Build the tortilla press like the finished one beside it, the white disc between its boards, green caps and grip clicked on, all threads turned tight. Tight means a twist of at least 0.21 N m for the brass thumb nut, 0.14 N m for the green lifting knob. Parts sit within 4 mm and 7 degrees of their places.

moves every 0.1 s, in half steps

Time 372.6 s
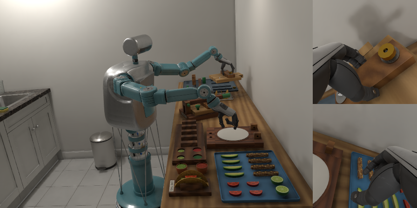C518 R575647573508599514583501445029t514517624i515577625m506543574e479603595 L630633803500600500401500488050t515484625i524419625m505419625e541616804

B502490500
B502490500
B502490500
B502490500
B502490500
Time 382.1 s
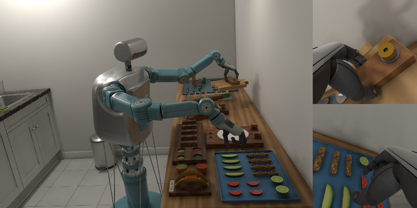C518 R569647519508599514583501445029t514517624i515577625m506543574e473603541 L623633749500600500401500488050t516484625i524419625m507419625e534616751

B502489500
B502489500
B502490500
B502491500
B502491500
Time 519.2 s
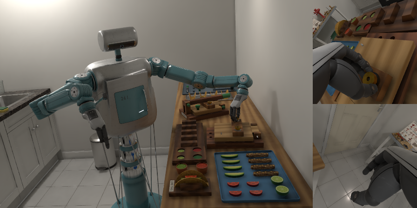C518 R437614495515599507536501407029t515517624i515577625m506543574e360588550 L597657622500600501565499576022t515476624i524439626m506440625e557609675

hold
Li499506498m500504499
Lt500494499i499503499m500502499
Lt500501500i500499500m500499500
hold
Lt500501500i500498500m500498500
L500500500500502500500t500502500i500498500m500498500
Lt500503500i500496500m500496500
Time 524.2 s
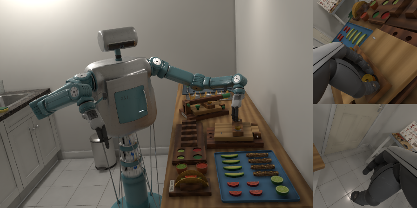C518 R437614495515599507536501407029t515517624i515577625m506543574e360588550 L597657622499600501536499593017t521474624i524444625m506439625e555615687

L502500499
Lt490485496i499503499m500507497
Lt493487497i499501500
Lt496494499m500503499
Lt501500500i501500500m499500500
Lt500501500i501499500m500499500
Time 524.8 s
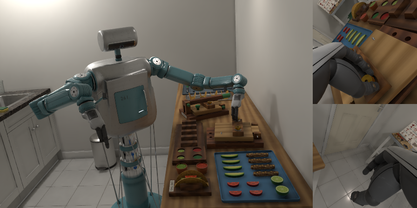C518 R437614495515599507536501407029t515517624i515577625m506543574e360588550 L597656622499600501536500593018t521475625i524446625m506438625e555615687

Lt500502500i500498500m500498500
Lt498502500i500497500m500497500
Lt498503500i500496500m500496500
Lt496508499i501483500m500490500
Lt494508499i500483500
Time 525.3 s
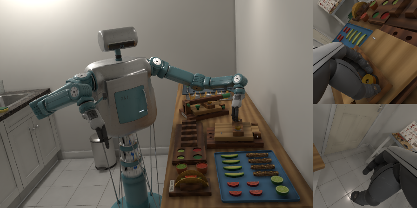C518 R437614495515599507536501407029t515517624i515577625m506543574e360588550 L597657621500600501536499593033t519481624i525435625m506431625e555615687

Lt494507499i500488500
Lt497500500
L502500499502472499500t499496500
L504502499502432499500t500494500
L504500502500408500500t500496500
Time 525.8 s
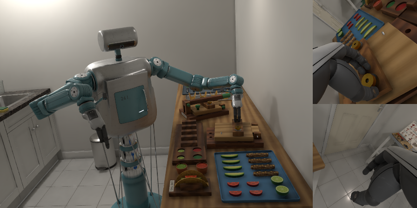C518 R437614495515599507536501407029t515517624i515577625m506543574e360588550 L598657621500600502505498600039t515481624i524427625m506427625e554618693

L503498503498402501500e478528559
L503500500498402501500
L504500502500404500500
L503498500497430500500
L501500502497468500500
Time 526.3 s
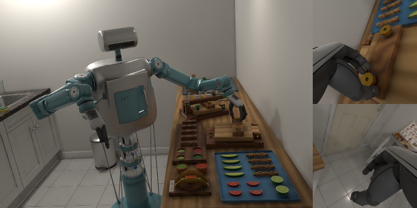C518 R437614495515599507536501407029t515517624i515577625m506543574e360588550 L598656622499600500435499576038t515480624i524427625m506427625e549624702

L500502500
hold
hold
L498500501
L494500502
L494500502
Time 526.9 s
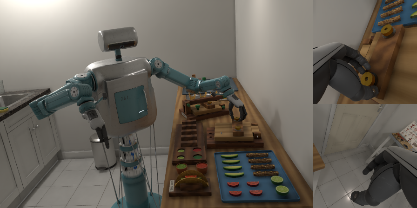C518 R437614495515599507536501407029t515517624i515577625m506543574e360588550 L598657622499600500435499576038t515480624i524427625m506427625e549624702

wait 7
Lt500497500i499502500m500504500
Lt500496500i499503500m500505500
hold
Lt500497500i500503500m500505500
Lt500497500i500503500m500505500
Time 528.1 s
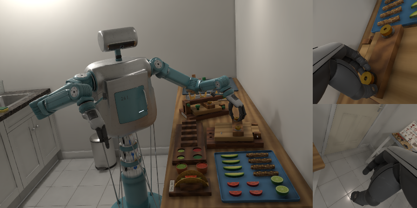C518 R437614495515599507536501407029t515517624i515577625m506543574e360588550 L598657622499600500435499576029t515476624i523431625m506432625e549624702

Lt500497500i500503501m500505500
Lt500497501i500503501m500499500
L500500503t500497500i500503500
Lt500499500i500505500
Lt500501500i500505500
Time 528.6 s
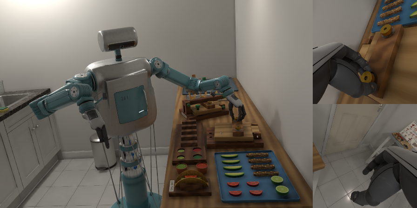C518 R437614495515599507536501407029t515517624i515577625m506543574e360588550 L598657622499600500435499576024t515473624i524435626m506432626e549624703

Li500502500
L500500500t500493499i500502499m500504499
Lt501487497i499504498m500506498
Lm500506498
Lt501487496i499506498m500507497
Lt501485495i499507497m500508497
L500498500500512500500i499508498
L500500500500548500500t500484495
L498500501500582500500t500483495i499509498m499509497
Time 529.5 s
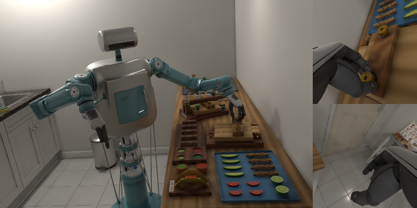C518 R437614495515599507536501407029t515517624i515577625m506543574e360588550 L598657623499600501447499585020t518470624i524436625m507434625e550622703

L498500501500598500500t498480494i499511497m499510497e519478473
L498498501500588500500t496479493i498512496m500511496
L501498502499552498500t495479492i499508497m500512495
Lt494480493
Lt493481493i499505498
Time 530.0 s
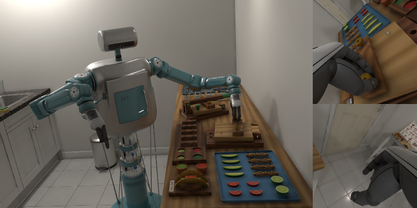C518 R437614495515599507536501407029t515517624i515577625m506543574e360588550 L597657623499600501502499600013t521467623i524441624m505435625e553619698

hold
L504498499t492482493
L500498497
L495498494t490482493
L492498494
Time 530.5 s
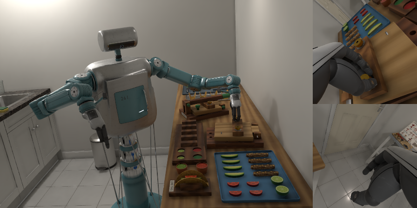C518 R437614495515599507536501407029t515517624i515577625m506543574e360588550 L596657622499600501502499600011t519466623i523445622m505435624e553619698

L491498492t491480492m501513495
Lt493482493i500503499m500512496
Lt502483493i500504499
Lm499507498
Lt502483494
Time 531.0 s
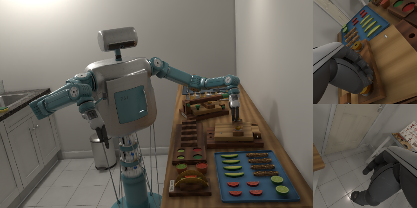C518 R437614495515599507536501407029t515517624i515577625m506543574e360588550 L594657621499600501502499600000t518455620i523446622m506443622e553619698

L506500500502500499500i499505499m500506498
L503500503
L498500501t500489495i498508498m500506498
L494500500m499507498
L492500499t501489495i498509497
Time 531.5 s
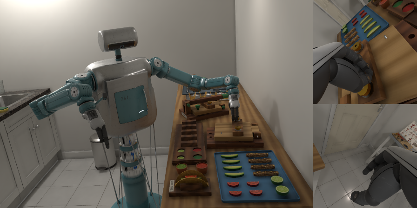C518 R437614495515599507536501407029t515517624i515577625m506543574e360588550 L594657621500600501502499600000t516453620i523445624m506446622e553620698

L494500500t502488495
Lt502488495i499509497m500505498
Lt499510504i501496502m501495503
Lt499505504i501501502
Lt499507503i500498501
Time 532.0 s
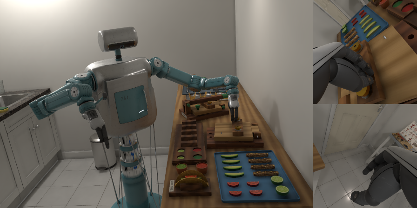C518 R437614495515599507536501407029t515517624i515577625m506543574e360588550 L593657621500600501502499600000t515459624i524444626m506443625e552620698

Lt500512501i500492500m500492501
Lt500517500i500486499m500488500
Lt500520500i500482500m500484500
Lt500514500
hold
